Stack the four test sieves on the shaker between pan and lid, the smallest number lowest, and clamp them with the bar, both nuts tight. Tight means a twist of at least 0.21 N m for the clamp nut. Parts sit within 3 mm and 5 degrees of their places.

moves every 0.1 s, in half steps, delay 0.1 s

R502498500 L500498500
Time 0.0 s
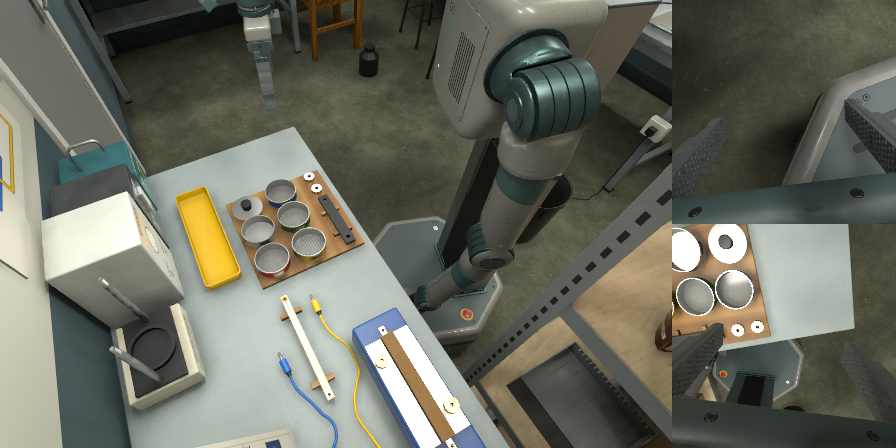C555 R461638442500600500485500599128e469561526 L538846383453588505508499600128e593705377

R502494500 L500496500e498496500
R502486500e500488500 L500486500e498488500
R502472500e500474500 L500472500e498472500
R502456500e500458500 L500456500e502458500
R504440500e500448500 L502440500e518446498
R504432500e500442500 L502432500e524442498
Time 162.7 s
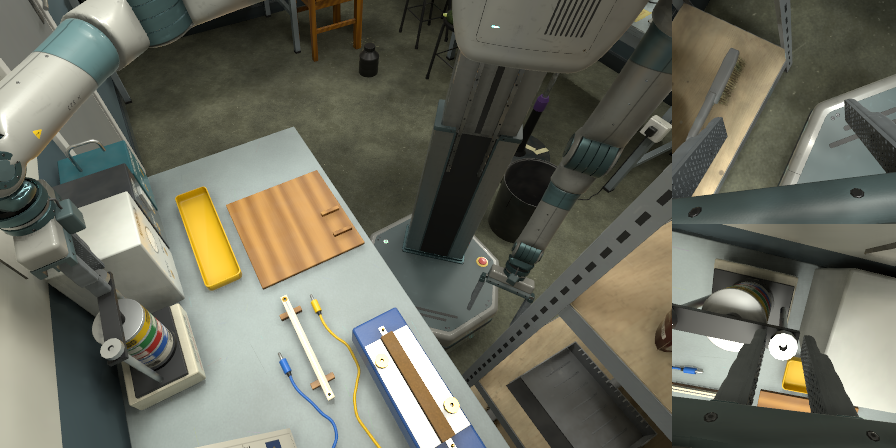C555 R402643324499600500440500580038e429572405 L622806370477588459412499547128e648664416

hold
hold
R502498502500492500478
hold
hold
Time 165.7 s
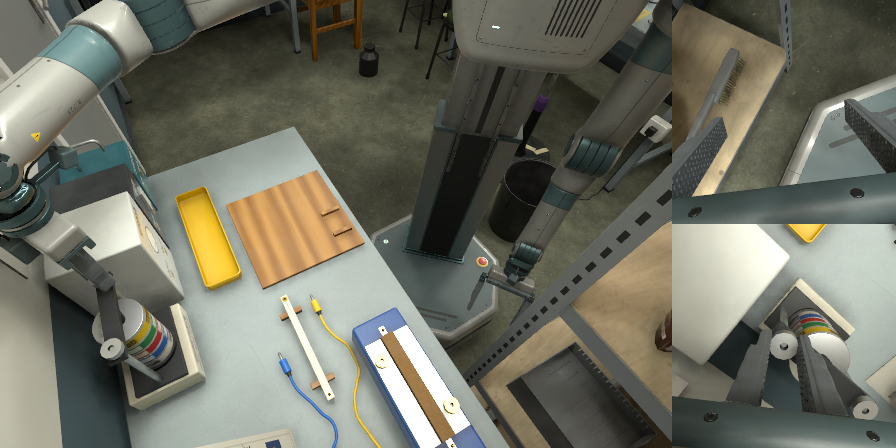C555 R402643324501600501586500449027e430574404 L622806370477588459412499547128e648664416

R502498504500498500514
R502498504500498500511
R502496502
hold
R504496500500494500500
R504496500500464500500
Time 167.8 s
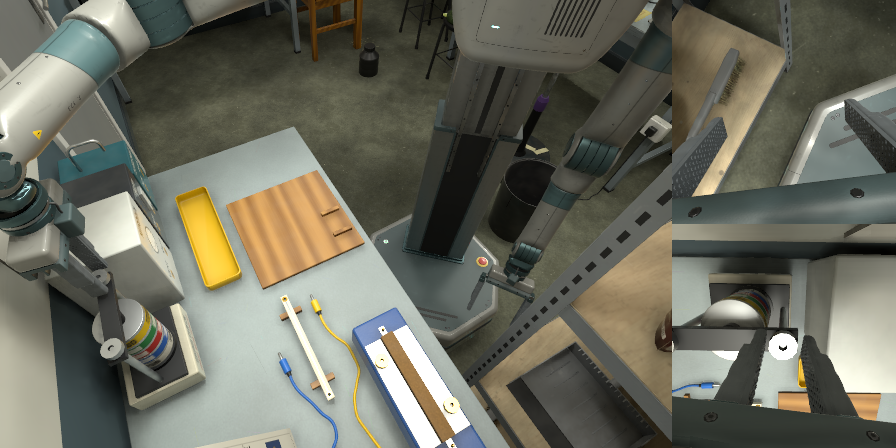C555 R402643324499600500457500590038e430572405 L622806370477588459412499547128e648664416

R504498502500408500500
hold
hold
R502496502498492500478
hold
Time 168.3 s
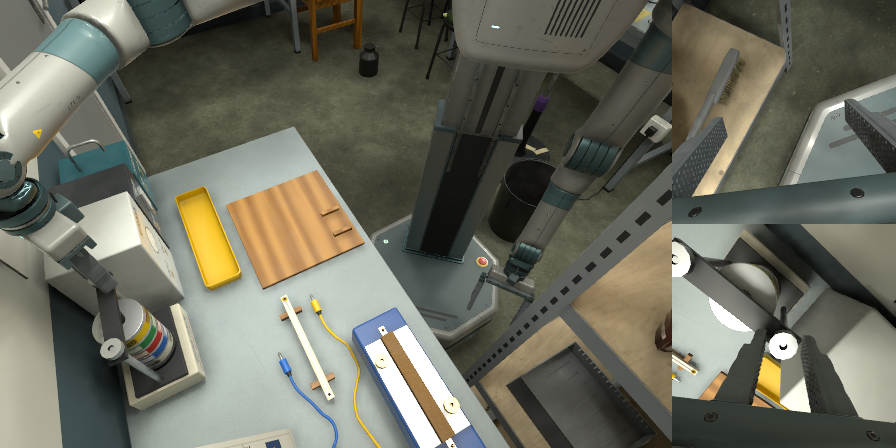C555 R402643324500600500414500551038e429572405 L622806370477588459412499547128e648664416

hold
hold
R502496502500506502500
R502496502500536502500
R502496502500572500500
R502496502500608500500
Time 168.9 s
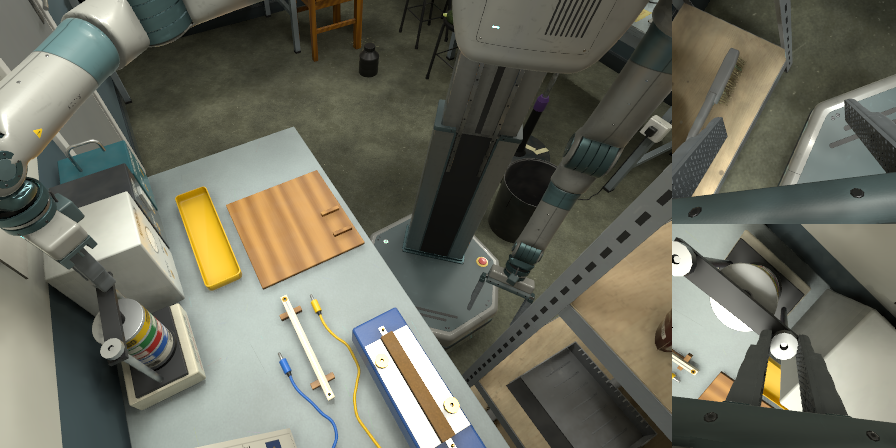C555 R402643324500600499415500553027e429572405 L622806370477588459412499547128e648664416

R502496504500632500500
R502496504500646500500
R502498504500654500500
R502498504500656500500e502498492
R502498504500658500500
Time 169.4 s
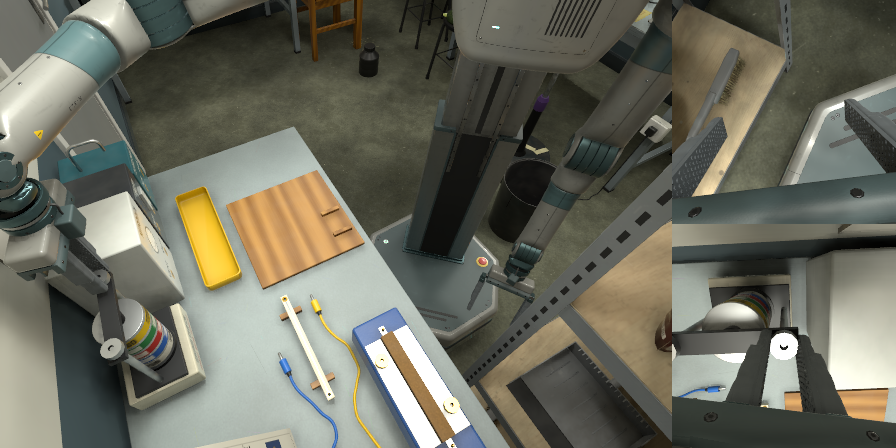C555 R402643324499600500482500598027e430573405 L622806370477588459412499547128e648664416

R502498504500658500500
R502498504500658500500
R502498504500656500500
R502498504500656500500
R502498504500656500500
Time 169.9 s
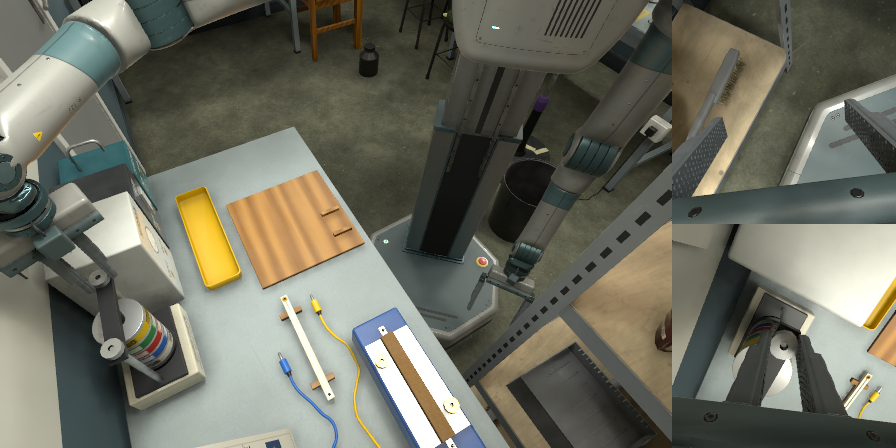C555 R402643324499600501576500565027e430573404 L622806370477588459412499547128e648664416

R502498504500656500500
R502498504500646500500
R502498504500630500500
R502496504500592500500
hold
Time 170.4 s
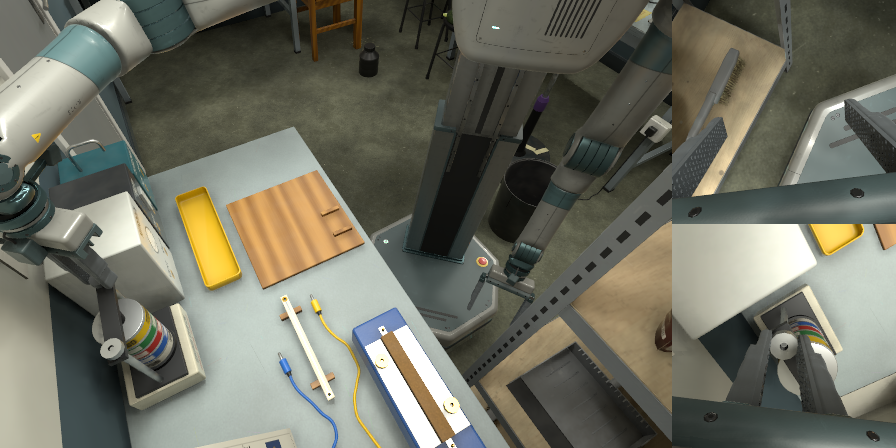C555 R402644324500600501596500471027e430574404 L622806370477588459412499547128e648664416

hold
hold
hold
hold
R502496504500500500514
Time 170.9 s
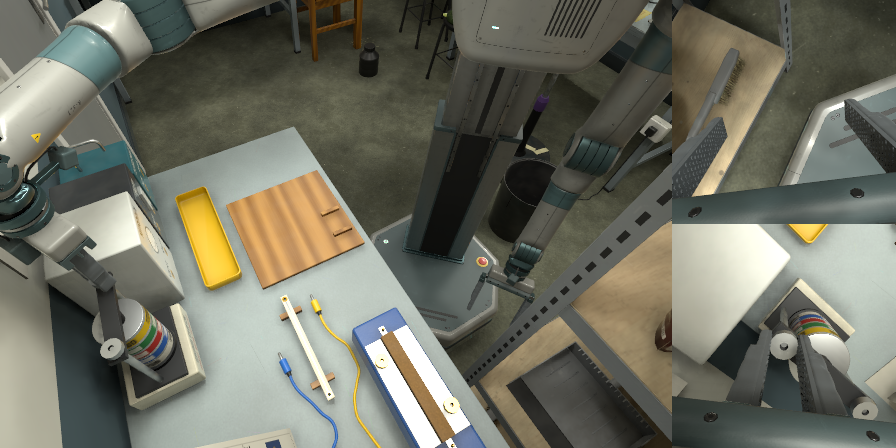C555 R402644324501600501587500450027e430574404 L622806370477588459412499547128e648664416

R502496504500500500511
hold
hold
R504498500500494500500
R504498500500464500507
